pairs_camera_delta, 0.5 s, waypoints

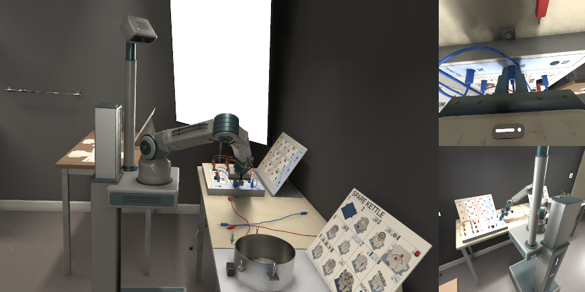R 90 198 1905, -13 61 78, -99 -5 -12, 11. Base. Camera 683, 7 -97 -23

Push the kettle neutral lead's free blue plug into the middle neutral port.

position x=+0 y=+0 z=+0 rotation rx=+0.7 ry=+0.0 rz=+0.3 grip=+16 | base forward=+0 left=+0 turn_left=+0.0
